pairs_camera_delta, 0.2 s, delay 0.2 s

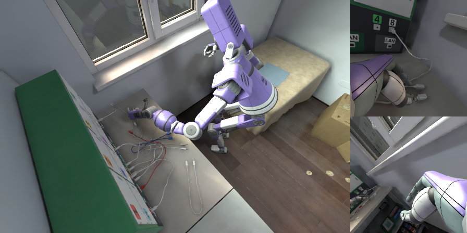R 260 -491 1341, -45 89 -11, -86 -39 33, 13, tips 15 27 124, 15 66 125, 6 44 74, -10 41 66. L -298 -42 1194, -26 -22 94, 91 -38 16, 12, tips 15 -28 124, 15 -66 126, 6 -43 74, -10 -40 66. Base. Camera 1006, -7 -54 -84

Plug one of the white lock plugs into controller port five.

R: position x=+0 y=+0 z=+0 grip=-1 thumb thumb_x=+0 thumb_y=+0 thumb_z=-1 index index_x=+0 index_y=+0 index_z=+0 middle middle_x=+0 middle_y=-1 middle_z=+0 ring ring_x=+0 ring_y=+0 ring_z=+0 | L: position x=-2 y=-4 z=+6 rotation rx=+0.0 ry=-0.3 rz=-0.4 grip=+1 thumb thumb_x=+0 thumb_y=+0 thumb_z=+0 index index_x=+0 index_y=+0 index_z=+0 middle middle_x=+0 middle_y=+0 middle_z=+0 ring ring_x=+0 ring_y=+0 ring_z=+0 | base forward=+0 left=+0 turn_left=+0.0
